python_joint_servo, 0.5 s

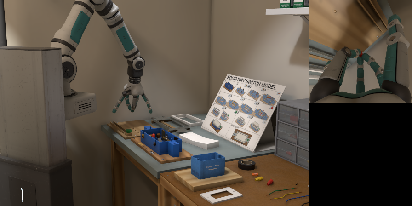R joints 10 26 120 27 31 -75, 540 -26 81, 14 21 -97, 71 66 25, 8, tips 0 -11 146, 94 -30 143, 7 10 146, -7 10 147, -90 -29 145. Torso joints 777. Base. Camera -1103 -1154 521, 84 51 -20, 52 -86 -1
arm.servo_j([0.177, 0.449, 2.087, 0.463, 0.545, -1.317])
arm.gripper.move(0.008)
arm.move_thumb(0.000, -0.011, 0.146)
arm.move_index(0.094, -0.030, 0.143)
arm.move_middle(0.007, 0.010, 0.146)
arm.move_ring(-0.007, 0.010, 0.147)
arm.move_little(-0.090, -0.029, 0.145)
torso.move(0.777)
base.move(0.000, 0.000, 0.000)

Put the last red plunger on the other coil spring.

arm.servo_j([0.453, 0.376, 2.193, 0.462, 0.596, -1.624])
arm.gripper.move(0.000)
arm.move_thumb(0.000, -0.005, 0.143)
arm.move_middle(0.003, 0.006, 0.143)
arm.move_ring(-0.003, 0.004, 0.144)
arm.move_little(-0.090, -0.030, 0.145)
